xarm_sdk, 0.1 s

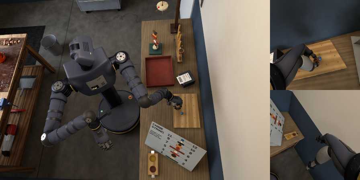R 497 -74 1263, 0 0 -100, 100 0 0, 96, tips 15 -12 123, 21 106 124, 4 106 125, -13 107 122, -28 104 102. L 447 486 890, 40 -14 -91, -33 -94 0, 0, tips 16 -36 124, 18 -55 126, 6 -44 63, -11 -43 56, -22 -42 50. Camera 783 125 2424, -39 7 -92, 43 90 -12
right.set_servo_cartesian([496.9, -74.1, 1262.9, -179.9, 0.0, 90.0])
right.set_gripper_position(850)
right.move_thumb(14.9, -12.0, 123.1)
right.move_index(21.1, 105.6, 124.2)
right.move_middle(3.9, 106.2, 125.3)
right.move_ring(-12.5, 106.7, 121.6)
right.move_little(-28.1, 104.4, 102.2)
left.set_servo_cartesian([446.9, 485.7, 889.6, -179.8, -24.8, -19.4])
left.set_gripper_position(0)
left.move_thumb(15.5, -35.9, 124.0)
left.move_index(17.6, -55.0, 125.6)
left.move_middle(6.1, -44.5, 62.8)
left.move_ring(-10.5, -43.3, 55.6)
left.move_little(-22.0, -41.8, 50.5)

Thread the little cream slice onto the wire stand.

right.set_servo_cartesian([496.6, -73.7, 1262.7, -180.0, 0.0, 90.0])
left.set_servo_cartesian([406.7, 504.1, 919.3, -179.8, -24.8, -16.2])
left.move_thumb(18.5, -52.3, 118.0)
left.move_index(19.4, -38.3, 118.6)
left.move_middle(6.1, -44.5, 62.7)
left.move_ring(-10.3, -42.8, 55.9)
left.move_little(-21.6, -41.8, 50.4)
